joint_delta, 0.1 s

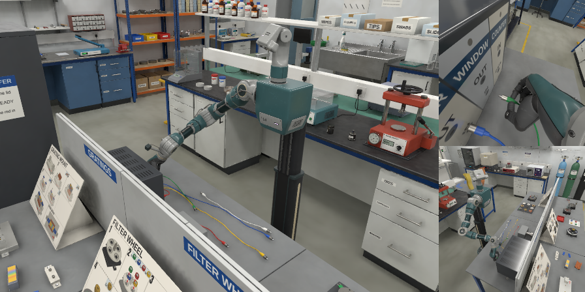R joints 8 54 -23 94 19 -77 126, 494 -438 41, 38 14 -91, -7 -98 -18, 0, tips 18 35 106, 19 56 107, 7 45 62, -10 43 55, -22 42 50. Torso joints 845. Base. Camera 1210 961 946, -59 -69 -42, -77 64 1

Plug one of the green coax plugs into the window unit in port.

R520492494480506504477499t501511494i502490494m500500500r500500500l500499500 B500500500
